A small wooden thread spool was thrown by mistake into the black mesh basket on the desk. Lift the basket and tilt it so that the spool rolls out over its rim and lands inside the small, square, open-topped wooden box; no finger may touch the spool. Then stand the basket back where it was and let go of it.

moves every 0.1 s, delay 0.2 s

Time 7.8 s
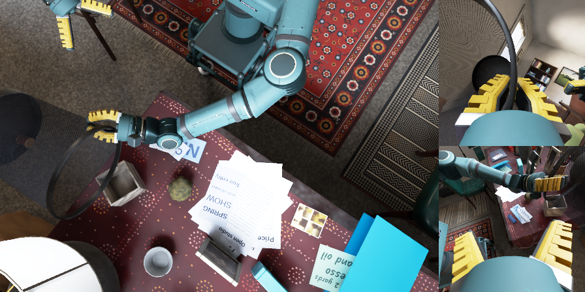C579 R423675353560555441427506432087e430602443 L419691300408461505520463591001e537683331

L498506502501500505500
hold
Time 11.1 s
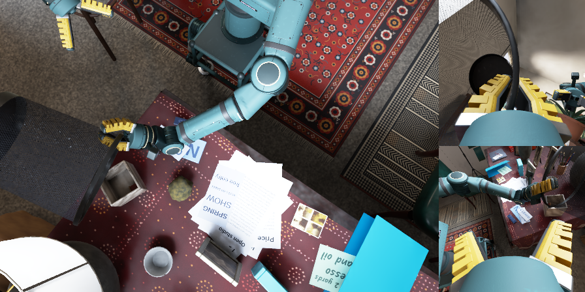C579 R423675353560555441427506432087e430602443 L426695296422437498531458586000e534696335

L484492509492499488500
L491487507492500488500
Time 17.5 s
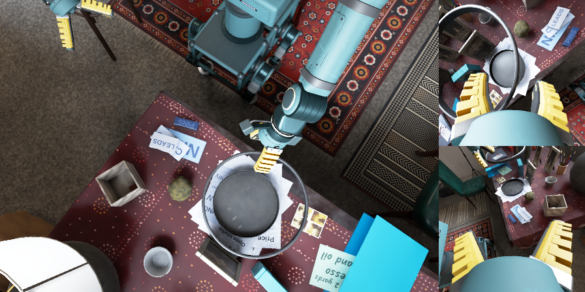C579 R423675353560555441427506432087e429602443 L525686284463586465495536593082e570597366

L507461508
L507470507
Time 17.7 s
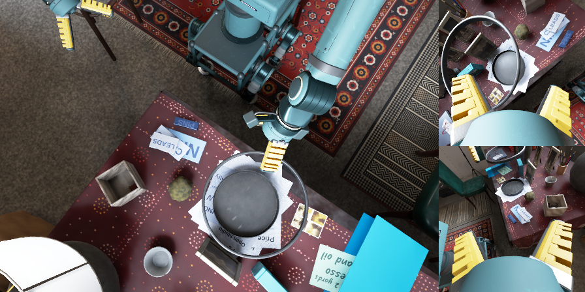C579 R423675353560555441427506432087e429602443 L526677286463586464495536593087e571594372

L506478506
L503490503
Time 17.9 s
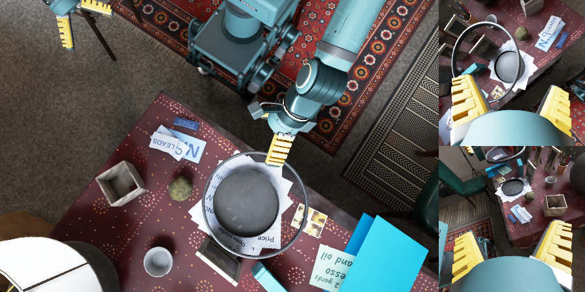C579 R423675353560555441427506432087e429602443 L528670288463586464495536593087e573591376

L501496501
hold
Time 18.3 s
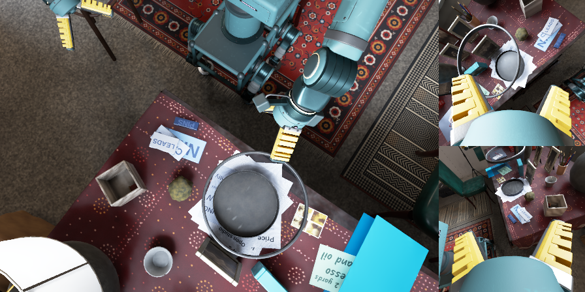C579 R423675353560555441427506432087e429602443 L529667288463586465495536593087e574591378

hold
hold
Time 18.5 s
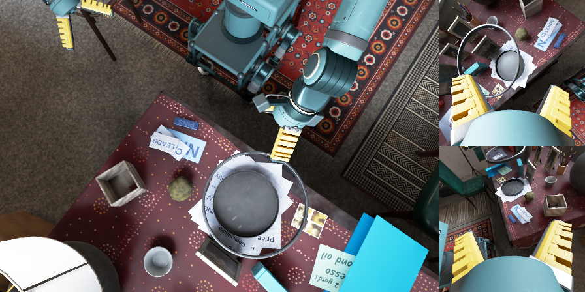C579 R423675353560555441427506432087e429602443 L529667289463586465495536593087e574591378

hold
hold
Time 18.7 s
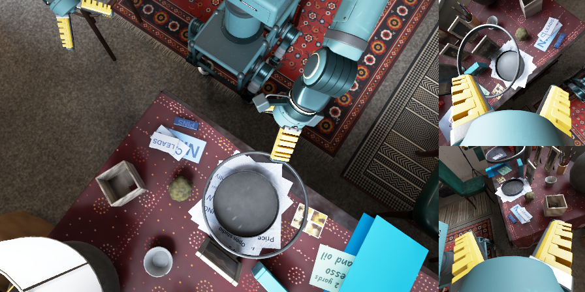C579 R423675353560555441427506432087e429602443 L529667288463586465495536593087e574591378

hold
hold
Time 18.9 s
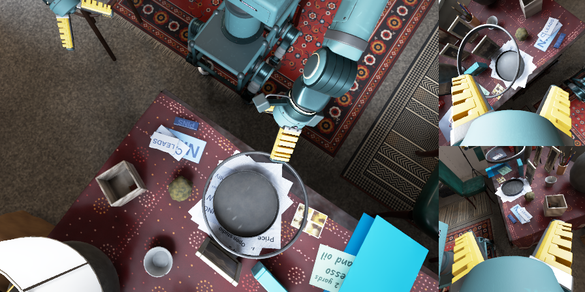C579 R423675353560555441427506432087e430602443 L529667289463586465495536593087e574591378

done
